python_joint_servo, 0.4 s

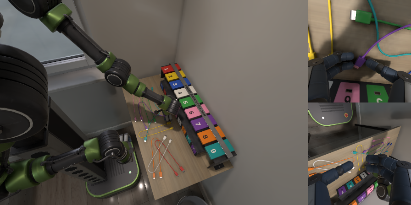R joints -4 -46 136 -9 -79 -77, 231 -157 176, 24 53 -81, 0 84 54, 25, tips 0 -22 130, 12 21 130, -12 21 130. L joints -32 31 31 -32 -88 -46, 510 25 3, 0 0 -100, -5 100 0, 23, tips 0 21 129, 12 -20 131, -12 -19 131. Torso joints 782. Base. Camera 260 -436 910, 20 54 -82, 95 -33 1
right.servo_j([-0.067, -0.811, 2.370, -0.151, -1.381, -1.342])
right.gripper.move(0.025)
right.move_thumb(0.000, -0.022, 0.130)
right.move_index(0.012, 0.021, 0.130)
right.move_middle(-0.012, 0.021, 0.130)
left.servo_j([-0.551, 0.539, 0.538, -0.560, -1.529, -0.811])
left.gripper.move(0.023)
left.move_thumb(0.000, 0.021, 0.129)
left.move_index(0.012, -0.020, 0.131)
left.move_middle(-0.012, -0.019, 0.131)
torso.move(0.782)
base.move(0.000, 0.000, 0.000)

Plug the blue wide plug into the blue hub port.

right.servo_j([-0.068, -0.812, 2.370, -0.152, -1.380, -1.341])
left.servo_j([-0.551, 0.484, 0.688, -0.560, -1.609, -0.861])
left.gripper.move(0.025)
left.move_thumb(0.000, 0.022, 0.129)
left.move_middle(-0.012, -0.020, 0.131)
